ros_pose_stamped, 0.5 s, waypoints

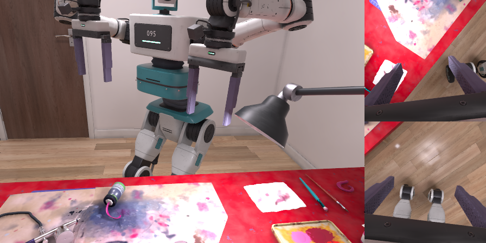R 440 16 272, 0 0 -100, 0 -100 0, 128. L 408 439 234, 5 -2 -100, 1 -100 2, 96. Camera 931 732 454, -75 -54 -38, -60 80 5
right_pose: {position: {x: 0.4401, y: 0.0165, z: 0.2723}, orientation: {x: -1.000, y: 0.000, z: 0.000, w: 0.001}}
right_gripper: {position: 0.1280}
left_pose: {position: {x: 0.4078, y: 0.4393, z: 0.2344}, orientation: {x: 1.000, y: 0.004, z: 0.024, w: 0.012}}
left_gripper: {position: 0.0962}

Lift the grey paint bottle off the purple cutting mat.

right_pose: {position: {x: 0.4399, y: 0.0167, z: 0.2724}, orientation: {x: -1.000, y: 0.000, z: 0.000, w: 0.000}}
left_pose: {position: {x: 0.4325, y: 0.3857, z: 0.1645}, orientation: {x: 0.965, y: 0.081, z: 0.233, w: 0.091}}
left_gripper: {position: 0.0642}
